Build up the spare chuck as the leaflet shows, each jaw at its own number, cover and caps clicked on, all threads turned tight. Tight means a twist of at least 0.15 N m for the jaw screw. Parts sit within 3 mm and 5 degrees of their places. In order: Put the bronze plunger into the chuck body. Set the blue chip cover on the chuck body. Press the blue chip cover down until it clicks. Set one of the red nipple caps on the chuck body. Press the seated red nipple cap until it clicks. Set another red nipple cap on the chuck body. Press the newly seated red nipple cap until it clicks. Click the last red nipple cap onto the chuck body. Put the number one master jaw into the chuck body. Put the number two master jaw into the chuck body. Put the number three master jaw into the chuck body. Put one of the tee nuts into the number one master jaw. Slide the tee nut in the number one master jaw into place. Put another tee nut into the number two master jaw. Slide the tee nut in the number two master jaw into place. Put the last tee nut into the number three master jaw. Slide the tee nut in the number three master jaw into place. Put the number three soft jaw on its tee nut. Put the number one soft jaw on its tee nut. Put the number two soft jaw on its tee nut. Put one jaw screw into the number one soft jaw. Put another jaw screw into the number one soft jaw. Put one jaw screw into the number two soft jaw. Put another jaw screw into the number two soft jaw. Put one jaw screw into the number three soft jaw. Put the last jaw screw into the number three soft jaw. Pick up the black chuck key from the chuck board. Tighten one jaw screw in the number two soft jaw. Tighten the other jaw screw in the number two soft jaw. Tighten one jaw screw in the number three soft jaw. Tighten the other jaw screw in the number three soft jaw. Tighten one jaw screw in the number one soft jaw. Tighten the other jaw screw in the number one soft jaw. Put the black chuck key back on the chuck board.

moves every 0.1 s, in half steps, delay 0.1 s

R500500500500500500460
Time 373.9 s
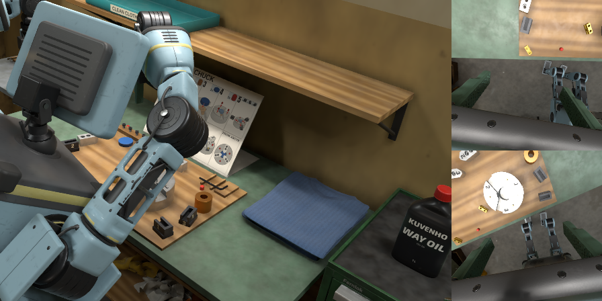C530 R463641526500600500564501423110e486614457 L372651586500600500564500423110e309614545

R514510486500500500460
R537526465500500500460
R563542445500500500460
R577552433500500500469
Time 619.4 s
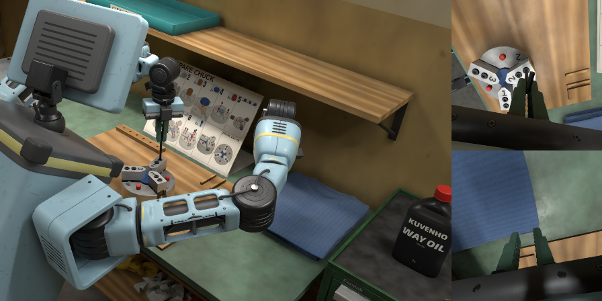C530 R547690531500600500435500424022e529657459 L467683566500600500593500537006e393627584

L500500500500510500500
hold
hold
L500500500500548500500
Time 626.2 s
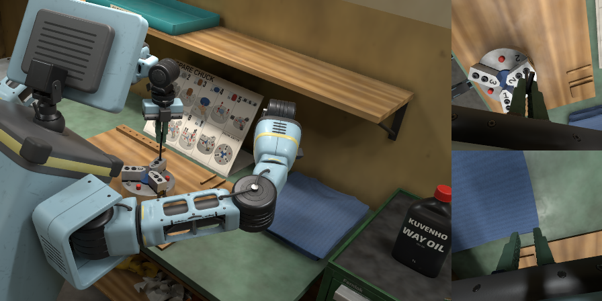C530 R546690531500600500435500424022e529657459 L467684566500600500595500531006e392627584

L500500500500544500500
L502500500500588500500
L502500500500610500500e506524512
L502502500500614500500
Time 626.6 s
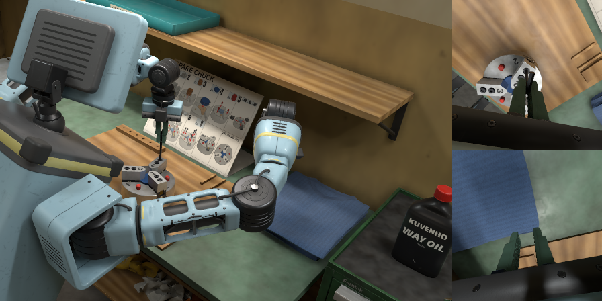C530 R546690531500600500435500424022e529657459 L467684566500600500599500487006e393630586

L502502498500614500500e506524510
L502502498500616500500
L502502498500616500500e508524508
L502502498498616500500
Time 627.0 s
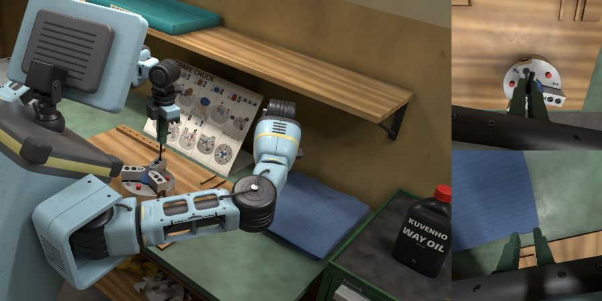C530 R546690531500600500435500424022e529657459 L468684566500600500554500416006e394635588

L502502496500616500500e506520506
L500502496500616500500
L500500496500614500500e504520506
L500500498498616500500
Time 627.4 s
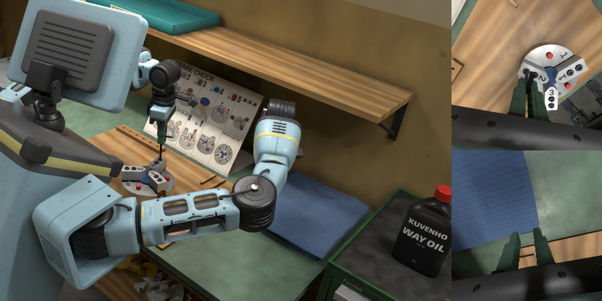C530 R546690531500600500435500424022e529657459 L468685565500600500471500404006e396640590

L498500498498616500500e504514504
L498500498500616500500
L498500498500614500500
L498502498500616500500e504518504
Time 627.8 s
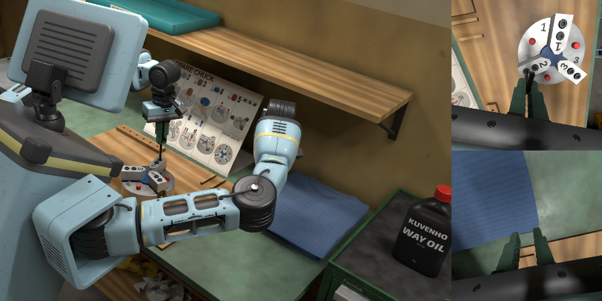C530 R546690531500600500435500424022e529657459 L467685565500600500408500461006e396644591

L498502500498616500500
L498502500498616500500e500512504
L498500500498616500500
L498500500500616500500
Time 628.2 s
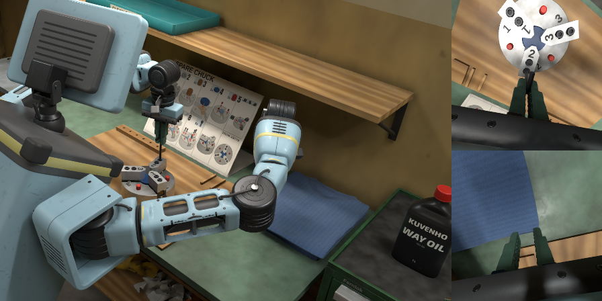C530 R546690531500600500435500424022e529657459 L467685565500600500411500545006e397647591

L498500500500616500500e500516504
L500500502498616500500
L500502502498616500500e502510502
L500502502498610500500
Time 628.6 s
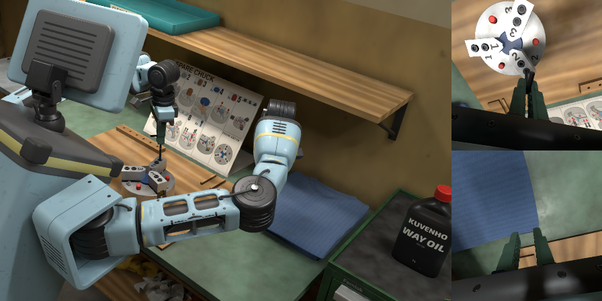C530 R546690531500600500435500424022e529657459 L467685565500600500477500597006e398651592

L500500500500572500500
L500500500
L500500500500504500500
hold
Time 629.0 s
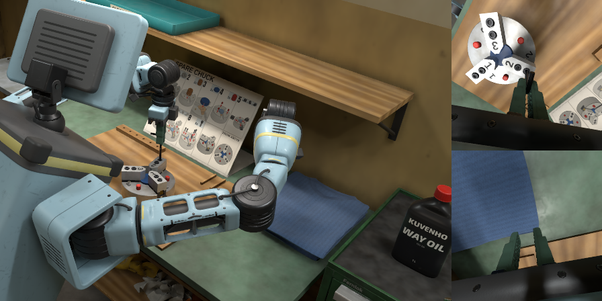C530 R546690531500600500435500424022e529657459 L467685566500600500520500598006e398652592

hold
L500494500498498500500e496492500
L500488500498494500500e494480498
L500488500500484500500
L500490500500470500500
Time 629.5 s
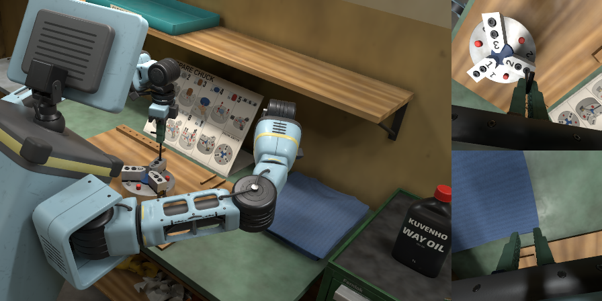C530 R547690531500600500435500424022e529657459 L467683566500600500516501599006e398650592

L500496498500436500500
L500498498500402500500e498488498
L500500498500386500500
L500500498500382500500e496478496
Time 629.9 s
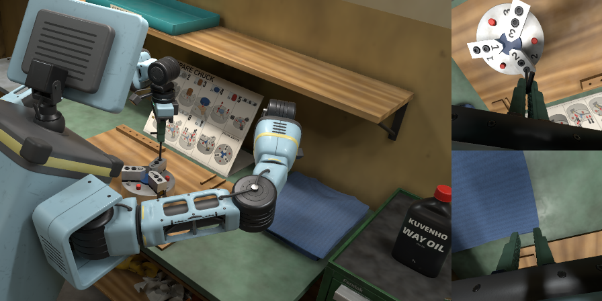C530 R547690531500600500435500424022e529657459 L467683565500600500461500592006e397648592

L500500498500382502500
L502498498500382502500
L504502498500382500500e496484496
L502500500500380500500
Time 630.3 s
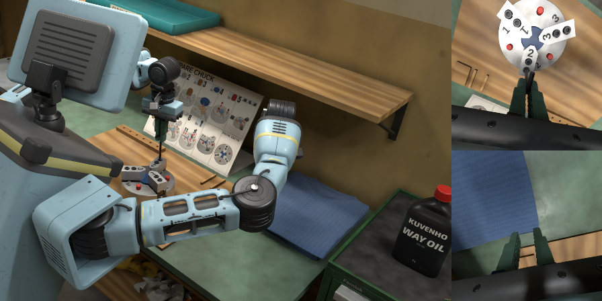C530 R546690531500600500435500424022e529657459 L467683565500600500404500528006e397645591

L500498500500380500500e496478494
L502500500500380500500
L502500502500380502500e498480492
L502500502500380502500
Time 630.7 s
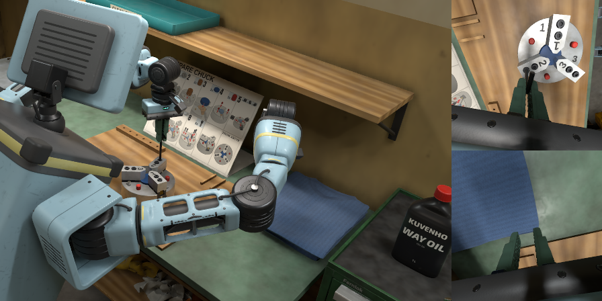C530 R546690531500600500435500424022e529657459 L467683565500600500418500443006e395640590

L502500502500380500500e496478492
L502500502500382500500
L500500502500380500500e494476492
L500500502500380500500
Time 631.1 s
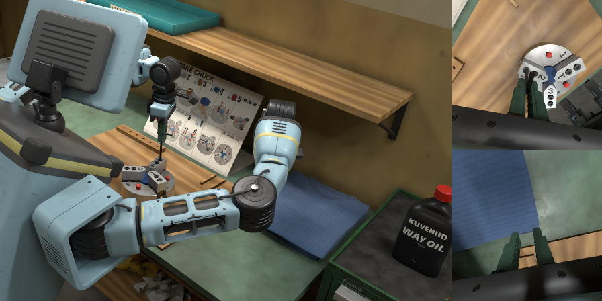C530 R546690531500600500435500424022e529657459 L468683565500600500494500400006e395636588

L500500502500382500500e496474488
L498500502500382500500
L498500502500380500500e494472486
L498500502500380500500
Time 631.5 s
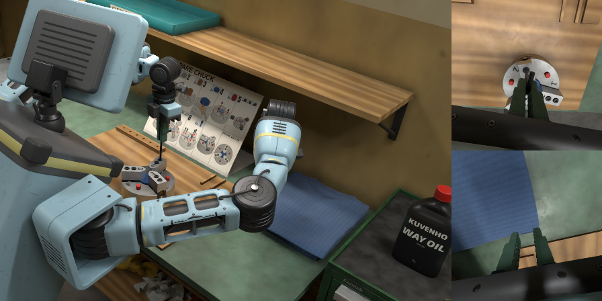C530 R547691531500600500435500424022e529657459 L468683566500600500574500433006e394630586

L498500502500382500500
L498500500500384500500e496474484
L498502500500404500500e498490494
L498502500500428500500e500510508
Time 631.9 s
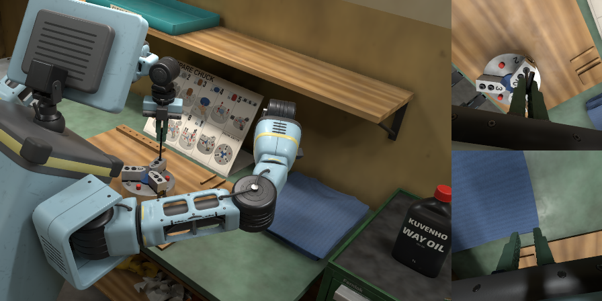C530 R546690531500600500435500424022e529657459 L467683566500600500599500513006e392625583

L498506502500460500500
L500506500
L500506498500504500500
L500506498500514500500
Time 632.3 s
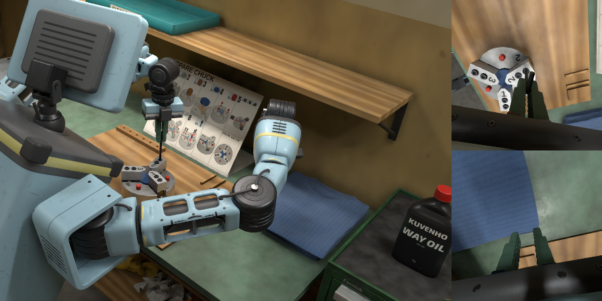C530 R546690531500600500435500424022e529657459 L467684566500600500593500537006e392626584

L500506500498512500500
hold
hold
L500506498500502502500
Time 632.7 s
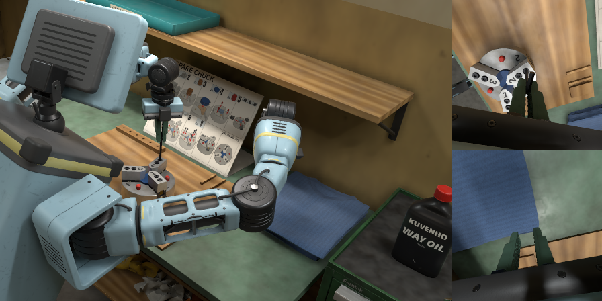C530 R546690531500600500435500424022e529657459 L467684566501600500595499532006e392627584

hold
hold
L500502500498496500500
L500500500498490500500
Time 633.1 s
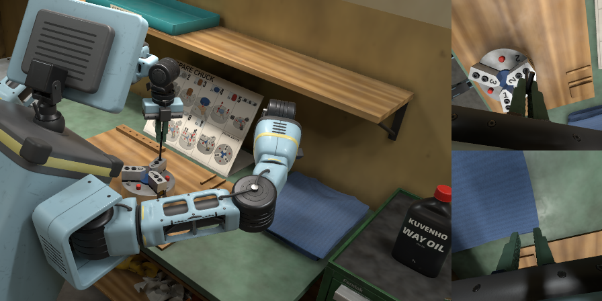C530 R546690531500600500435500424022e529657459 L467684566500600500595500532006e392627584

L500500498500490500500
L500502498500494500500
L500502498500500500500
L498502498500504500500
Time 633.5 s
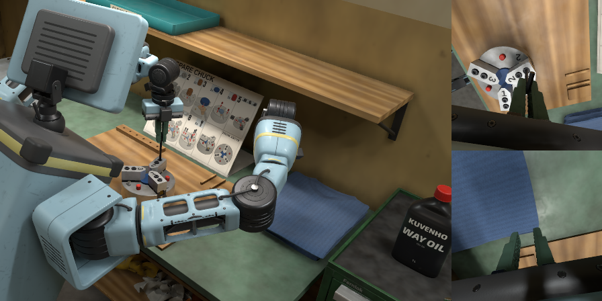C530 R547690531500600500435500424022e529657459 L467684566500600500593500538006e392627584

L500502498500506500500
L502500498
L502500498500496500500
L500500498500492500500
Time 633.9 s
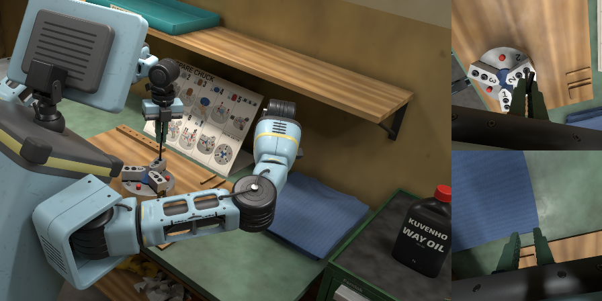C530 R546690531500600500435500424022e529657459 L467684566500600500594500535006e392627584

L498502500498502500500
L500502500498514500500
L500502500500512500500
L500500500500506500500
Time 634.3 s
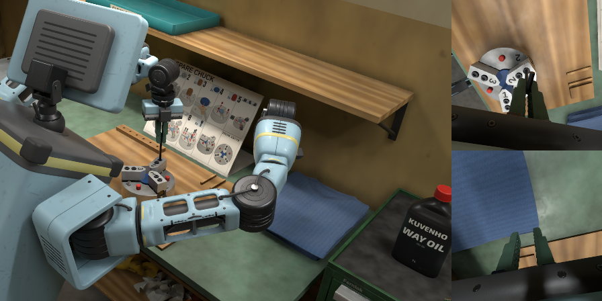C530 R546690531500600500435500424022e529657459 L467684566500600500595500532006e392627584

L500500500
hold
L500500500500508500500
L500500500500548500500e502508504
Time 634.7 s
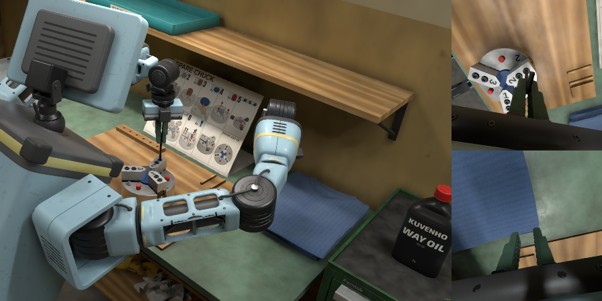C530 R546690531500600500435500424022e529657459 L467684566500600500595500530006e392627585

L502500500500590500500
L502500500498610500500e506524512
L502502500498614500500
L502502498500614500500
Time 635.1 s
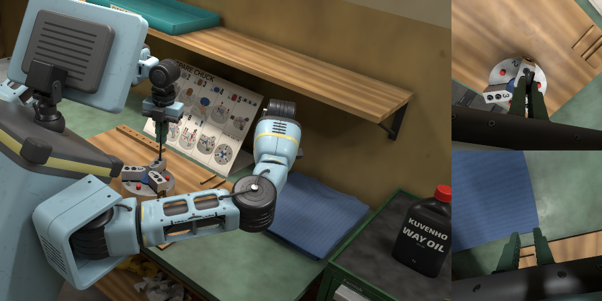C530 R547690531500600500435500424022e529657459 L467685566500600500593500464006e393631586

L502502496500614500500e504524510
L502502496498614500500
L502502498498612500500e508520506
L500502498498590500500
